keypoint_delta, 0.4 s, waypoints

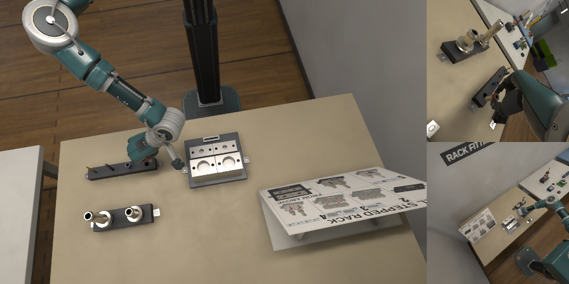R -258 774 264, -13 98 17, -91 -5 -41, 6, tips 16 32 124, 16 61 125, 7 45 63, -10 43 55, -22 42 51. Base. Camera 869, -5 93 37, 100 5 0

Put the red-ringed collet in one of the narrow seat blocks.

R641468524493499498505499503t501513495i502487496m500500500r500500500l500500501 B500500500
